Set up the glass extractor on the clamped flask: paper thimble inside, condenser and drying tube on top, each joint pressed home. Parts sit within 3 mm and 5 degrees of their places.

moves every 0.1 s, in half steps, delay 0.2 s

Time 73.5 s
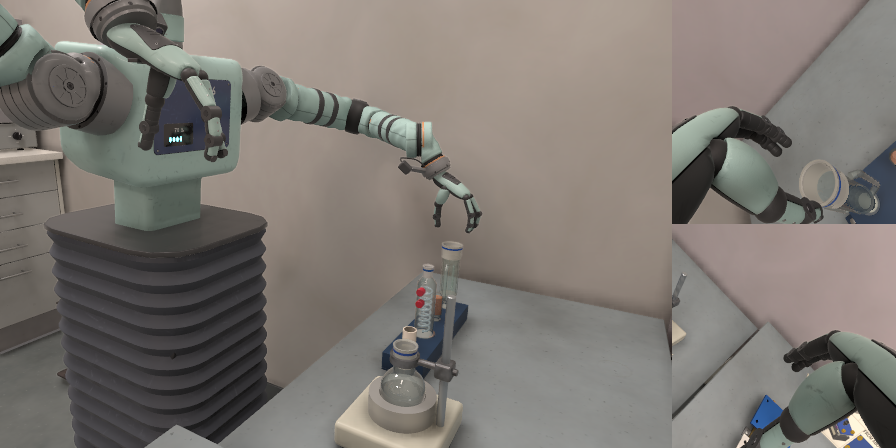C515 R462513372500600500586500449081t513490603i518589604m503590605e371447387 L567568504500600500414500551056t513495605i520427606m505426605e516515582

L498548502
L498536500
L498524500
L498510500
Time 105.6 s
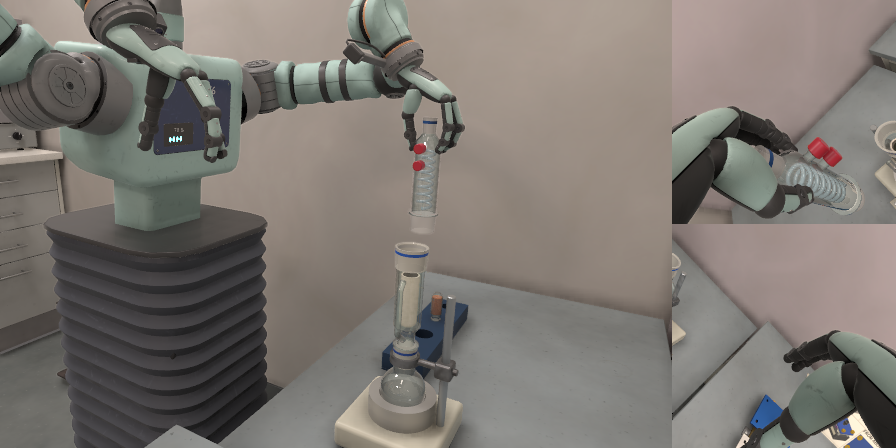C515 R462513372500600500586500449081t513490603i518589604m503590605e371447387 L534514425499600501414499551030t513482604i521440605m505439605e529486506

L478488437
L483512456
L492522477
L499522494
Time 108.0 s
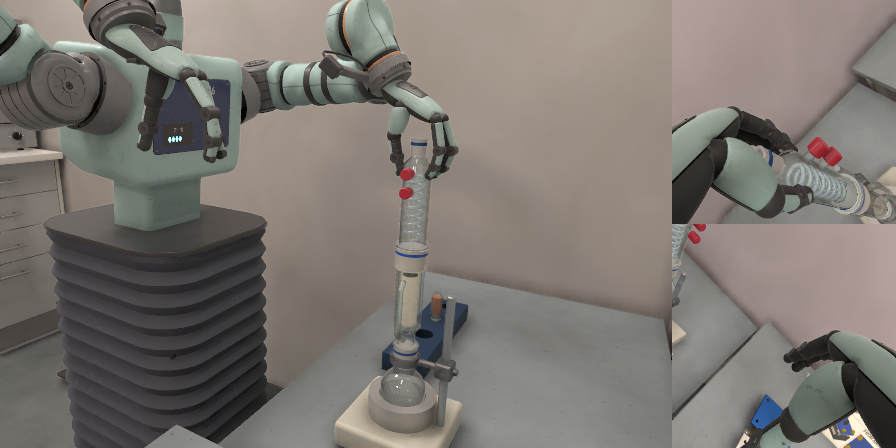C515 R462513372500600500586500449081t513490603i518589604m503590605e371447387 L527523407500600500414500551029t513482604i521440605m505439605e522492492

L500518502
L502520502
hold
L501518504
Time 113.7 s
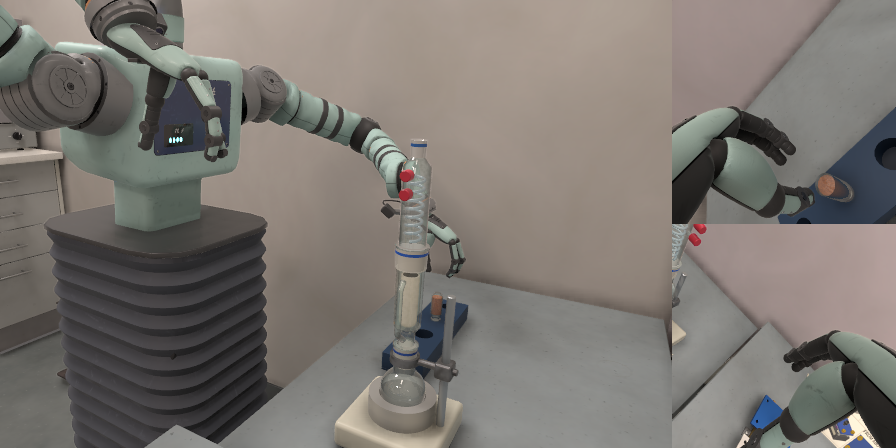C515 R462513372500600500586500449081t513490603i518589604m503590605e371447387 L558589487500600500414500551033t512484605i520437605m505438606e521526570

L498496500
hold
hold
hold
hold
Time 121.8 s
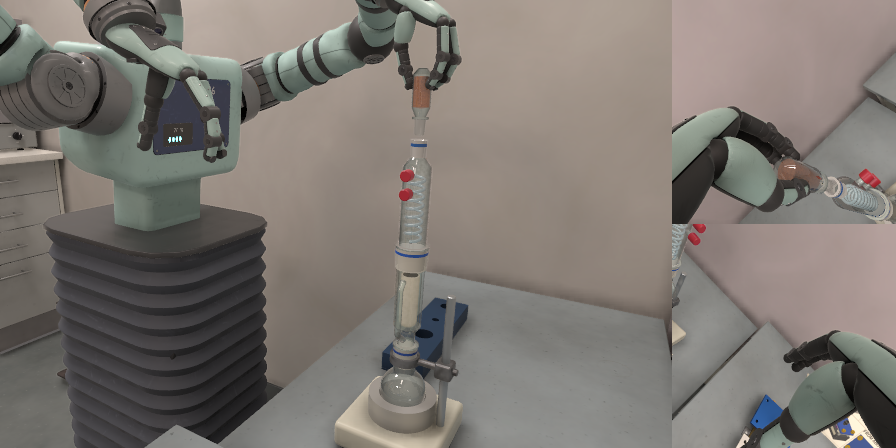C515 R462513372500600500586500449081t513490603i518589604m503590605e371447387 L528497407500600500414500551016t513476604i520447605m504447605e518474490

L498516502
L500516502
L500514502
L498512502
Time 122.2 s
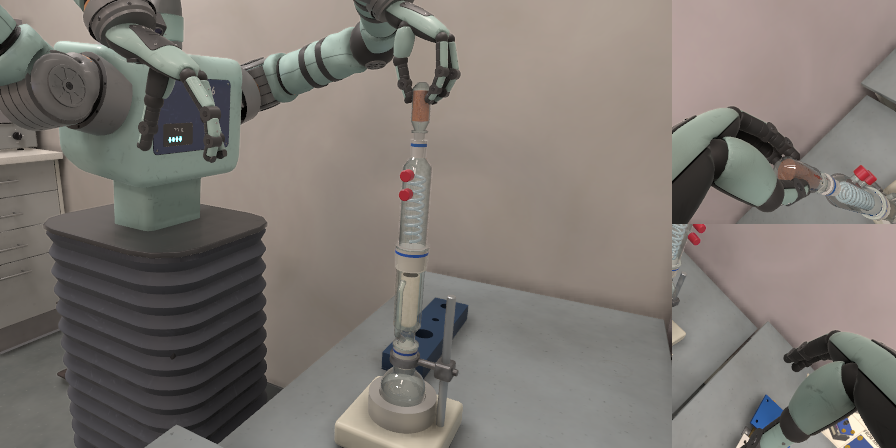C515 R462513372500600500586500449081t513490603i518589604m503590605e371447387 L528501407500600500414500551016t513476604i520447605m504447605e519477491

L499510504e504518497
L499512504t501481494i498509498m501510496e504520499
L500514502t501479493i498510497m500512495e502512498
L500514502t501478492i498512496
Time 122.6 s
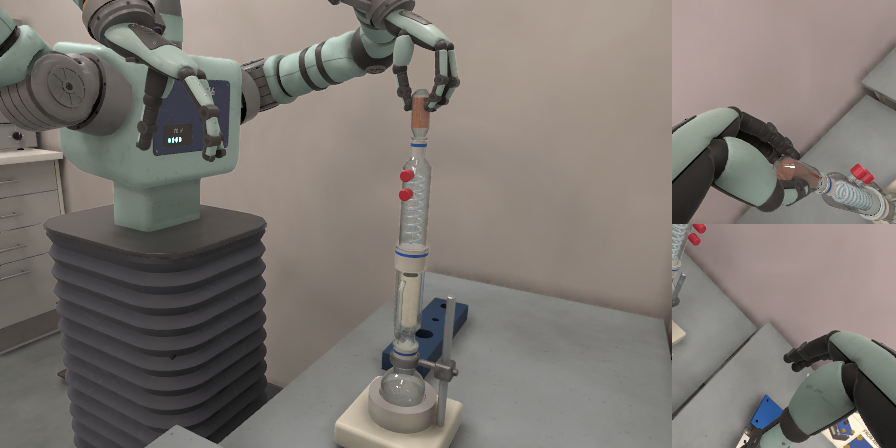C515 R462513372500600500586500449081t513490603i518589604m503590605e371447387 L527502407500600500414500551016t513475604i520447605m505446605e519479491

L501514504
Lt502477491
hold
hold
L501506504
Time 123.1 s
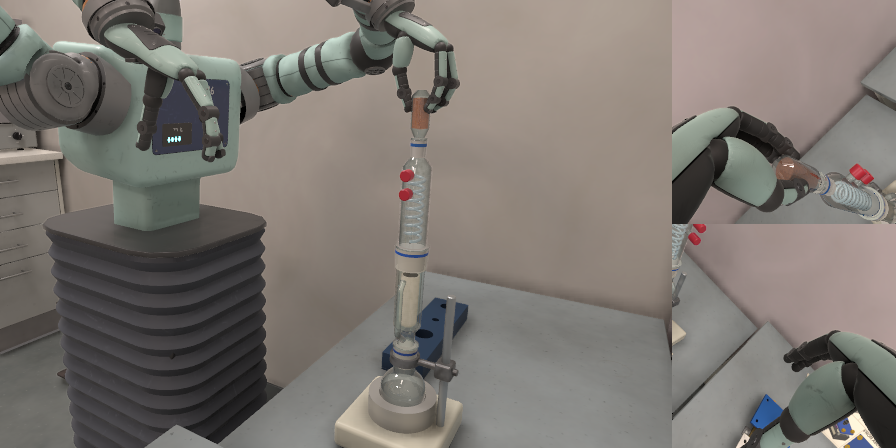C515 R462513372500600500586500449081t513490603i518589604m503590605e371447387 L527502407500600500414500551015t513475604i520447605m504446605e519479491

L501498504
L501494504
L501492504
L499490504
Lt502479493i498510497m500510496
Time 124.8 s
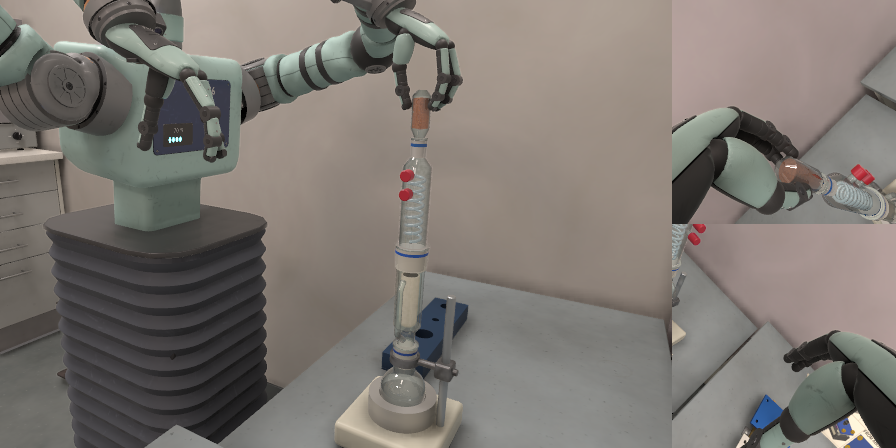C515 R462513372500600500586500449081t513490603i518589604m503590605e371447387 L528502407500600500414500551029t513481605i520440605m504440606e519478490

L501466504t500509500i500491500m501491500
L501450508t500515500i500485500m500485500
L501444518t500517500i500483500m500483500
L509454541t500518499i500482499m500482499
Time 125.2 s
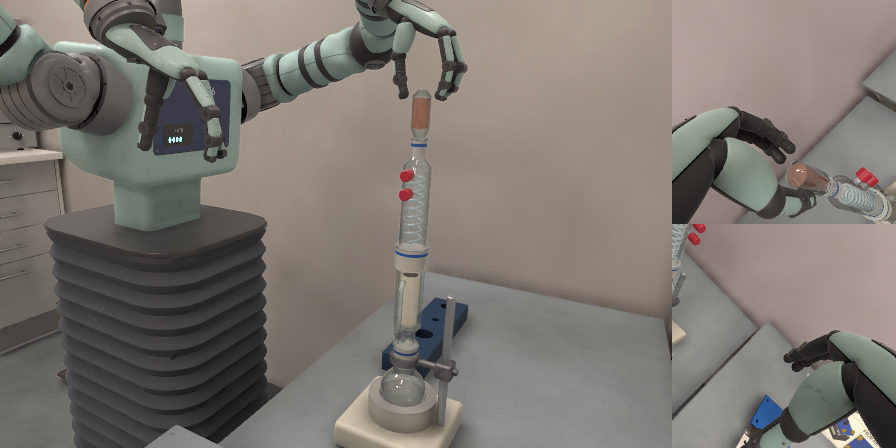C515 R462513371500600500586500449081t513490603i518589604m503590605e371447387 L528495407500600500414500551046t513490605i520431606m505431606e517474490

L517470566t500515498i500488499m500485499
L521484584i500493499
L524492589t500505499i500496499
L521496580
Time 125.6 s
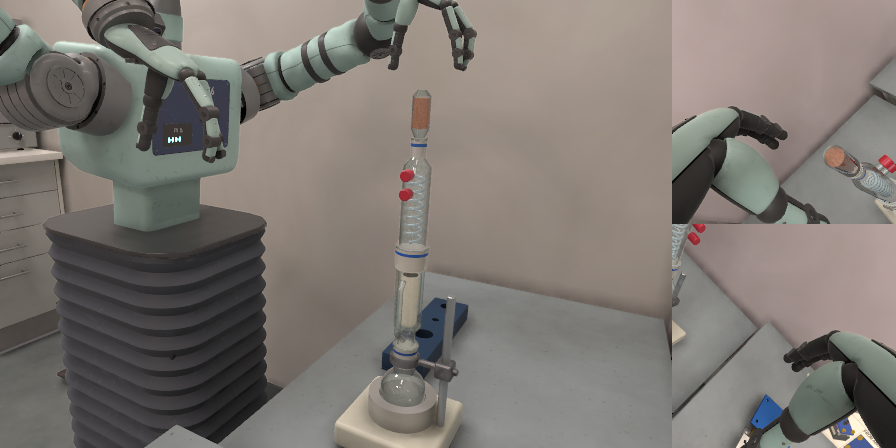C515 R462513372500600500586500449081t513490603i518589604m503590605e371447387 L532489422500600500414500551080t513509603i520413605m505411605e523471501

L514498563
L509498543
L506498527
L502498516
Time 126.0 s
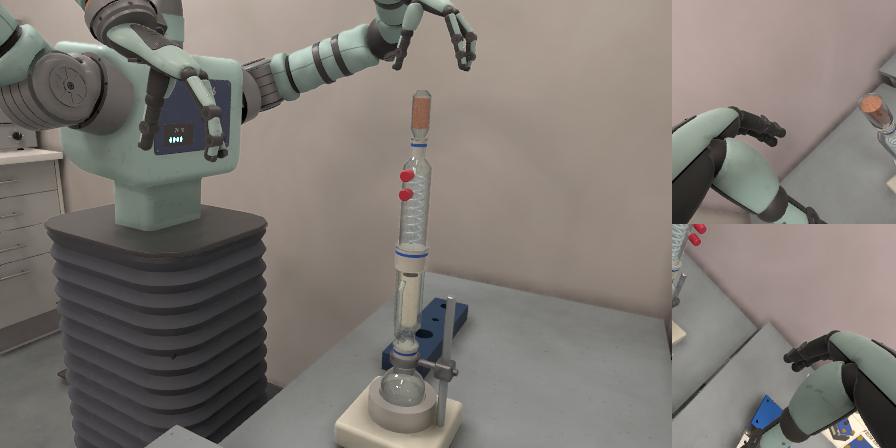C515 R462513372500600500586500449081t513490603i518589604m503590605e371447387 L535489433500600500414500551080t513510603i520411604m505411605e528471514

Le502506500
hold
hold
hold
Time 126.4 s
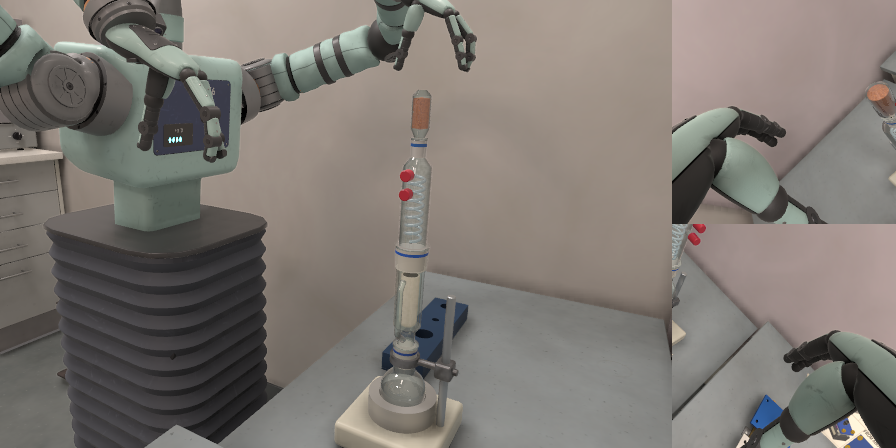C515 R462513372500600500586500449081t513490603i518589604m503590605e371447387 L535489434500600500414500551080t513510603i520411604m505411605e528471515

hold
hold
hold
hold
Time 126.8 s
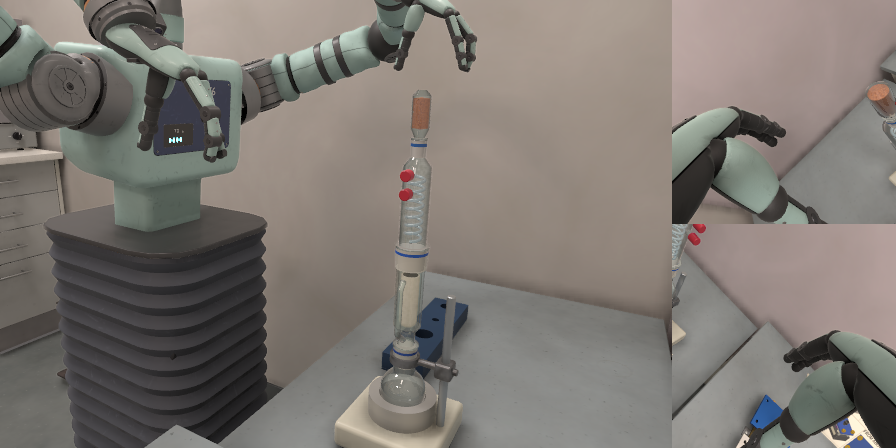C515 R462513372500600500586500449081t513490603i518589604m503590605e371447387 L535489434500600500414500551080t513510603i520411604m505411605e528471515

hold
hold
hold
hold
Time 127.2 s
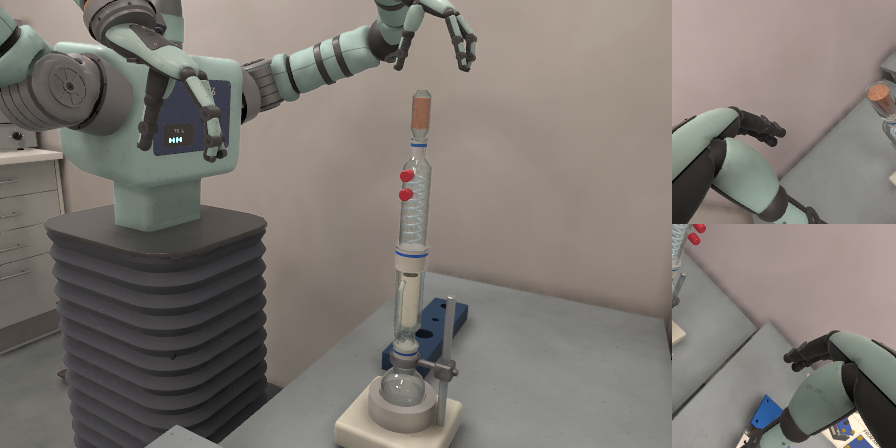C515 R462513372500600500586500449081t513490603i518589604m503590605e371447387 L535489434500600500414500551080t513510603i520411604m505411605e528471515

done
